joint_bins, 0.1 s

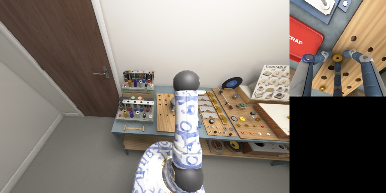R joints -6 44 -21 100 22 40 -118, 534 -81 895, 0 0 -100, -2 100 0, 35, tips 0 -25 147, 22 12 146, -22 12 146. Torso joints 590. Base. Head 3 48. Camera 19 155 1613, 67 4 -74, 5 -100 0

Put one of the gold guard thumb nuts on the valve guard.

128 128 128 128 128 128 128 61 128 129 128 127 128 128 128 128 128 128 128 128 128 128 128
